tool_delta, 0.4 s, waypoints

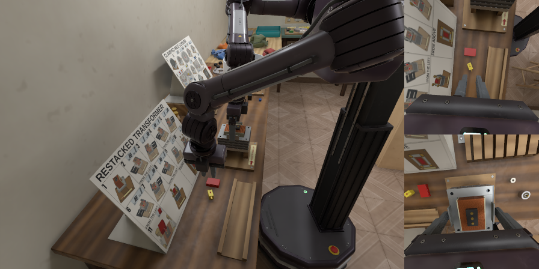R 100 495 741, 0 100 0, 26 0 96, 110. L -8 487 497, 7 96 25, 96 0 -27, 20. Base. Camera 629, -3 57 82, 100 6 0

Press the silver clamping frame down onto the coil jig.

R500501513500500500500 L500500500500500500500 B500500500
